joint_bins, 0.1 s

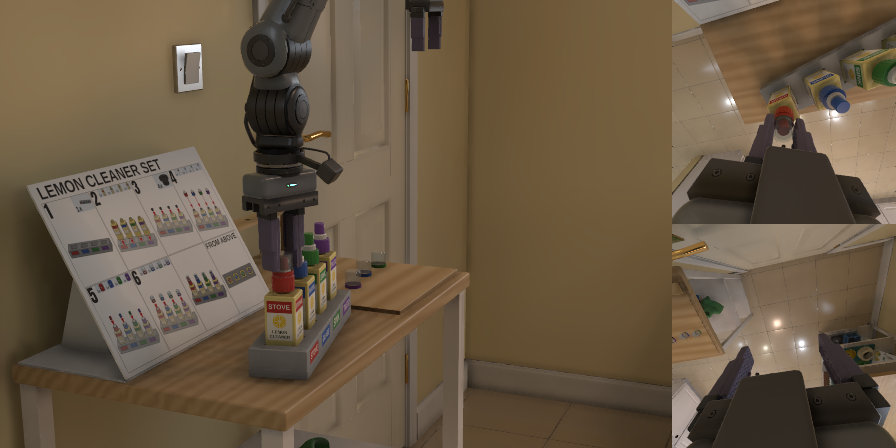R joints -38 111 22 126 -66 3 138, 349 -393 409, 0 0 -100, 0 -100 0, 94. L joints 31 90 -93 90 -28 0 67, 184 616 160, 0 0 -100, -40 -92 0, 28. Torso joints 761. Base. Camera -476 1834 505, 42 -88 -21, -90 -43 -1

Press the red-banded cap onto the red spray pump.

128 128 128 128 128 128 128 255 128 129 128 129 127 129 127 51 128 128 128 128
